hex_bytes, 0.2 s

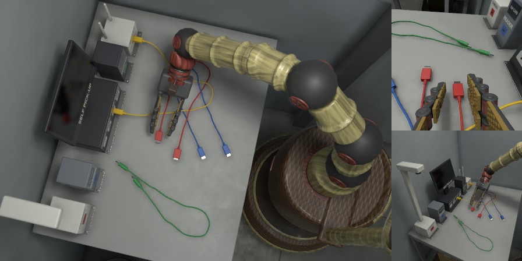R -97 1439 305, -28 63 -72, -96 -13 26, 38. Camera 1491, 0 98 20, 100 0 0

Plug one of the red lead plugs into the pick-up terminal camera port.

7EE80582082E8077DDC48
